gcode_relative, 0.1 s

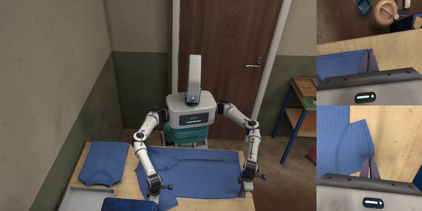R 617 -335 15, 0 0 -100, 97 -24 0, 5. L 618 182 15, 1 0 -100, 97 -24 1, 6. Base. Camera 1373 -398 1387, -77 10 -63, 15 99 -3

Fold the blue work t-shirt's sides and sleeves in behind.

T1 G91 G1 X-0.6 Y0.0 Z0.0 A0.0 B0.0 C0.0 S6.9
T2 G91 G1 X-0.6 Y0.2 Z-0.1 A0.0 B0.0 C0.0 S6.7
